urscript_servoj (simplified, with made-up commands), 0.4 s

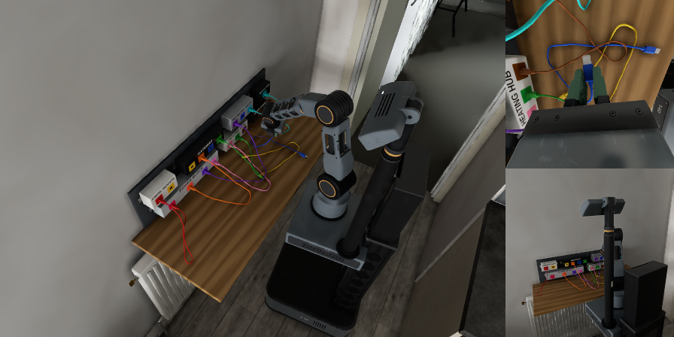R joints 23 9 122 -33 43 87, 398 -221 1035, 3 -42 -91, -100 -6 -1, 14. Torso joints 528. Base. Camera 32 859 2099, 26 -59 -76, -91 -40 0
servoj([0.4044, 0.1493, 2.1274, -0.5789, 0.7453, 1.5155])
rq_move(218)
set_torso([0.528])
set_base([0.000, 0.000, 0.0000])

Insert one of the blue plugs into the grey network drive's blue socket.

servoj([0.4227, 0.1339, 2.1101, -0.5173, 0.6352, 1.1517])
rq_move(255)
set_base([0.000, 0.000, 0.0003])
